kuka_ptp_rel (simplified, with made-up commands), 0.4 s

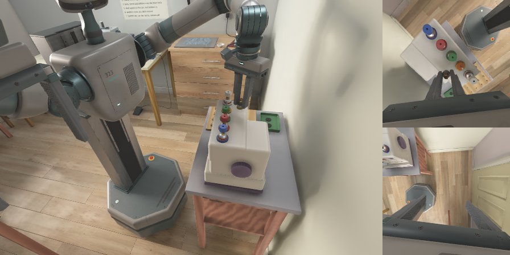R joints -2 123 30 107 -50 102 -149, 404 -447 472, 0 0 -100, 0 -100 0, 128. L joints 119 21 -106 92 -64 84 135, 602 64 308, 0 0 -100, -93 36 0, 24. Torso joints 625. Base. Camera 710 -507 693, -37 66 -66, 90 43 -7

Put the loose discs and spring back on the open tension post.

L: PTP_REL {A1 2.59, A2 3.04, A3 0.93, A4 7.47, A5 1.30, A6 -0.25, A7 4.28}
L: GRIP(19.9)
